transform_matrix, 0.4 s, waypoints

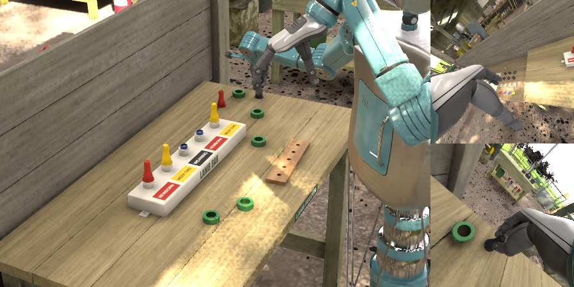R 194 -771 50, 0 0 -100, -67 -74 0, 13, tips 15 32 124, 24 59 126, 7 61 126. L 458 250 530, 0 0 -100, -100 0 0, 96, tips 15 12 123, 21 -106 124, 4 -106 125. Base. Camera 885 1430 1087, -20 -85 -48, -97 24 -2
right matrix: 0.745 -0.668 0.003 0.194 -0.668 -0.745 0.000 -0.771 0.002 -0.002 -1.000 0.050; gripper: 0.013; thumb: 0.015 0.032 0.124; index: 0.024 0.059 0.126; middle: 0.007 0.061 0.126
left matrix: 0.000 -1.000 0.001 0.458 -1.000 0.000 -0.003 0.250 0.003 -0.001 -1.000 0.530; gripper: 0.096; thumb: 0.015 0.012 0.123; index: 0.021 -0.106 0.124; middle: 0.004 -0.106 0.125
base: 0.000 0.000 0.000

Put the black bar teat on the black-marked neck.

right matrix: 0.745 -0.668 0.003 0.206 -0.668 -0.745 0.000 -0.764 0.003 -0.002 -1.000 0.110; gripper: 0.010; thumb: 0.015 0.034 0.124; index: 0.024 0.059 0.125; middle: 0.007 0.060 0.125
left matrix: 0.000 -1.000 0.001 0.458 -1.000 0.000 -0.001 0.250 0.001 -0.001 -1.000 0.530
